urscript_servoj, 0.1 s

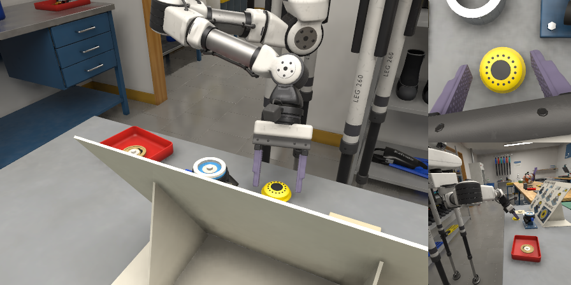R joints 42 102 -94 138 -118 68 79, 634 201 28, 48 25 -84, 45 -89 -1, 73. Torso joints 573. Camera 1105 471 462, -62 -58 -53, -67 74 -3
servoj([0.7360, 1.7811, -1.6403, 2.4160, -2.0509, 1.1905, 1.3705])
rq_move(87)
set_torso([0.573])

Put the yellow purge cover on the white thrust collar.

servoj([0.7328, 1.7719, -1.6574, 2.4184, -2.0718, 1.1904, 1.3793])
rq_move(105)
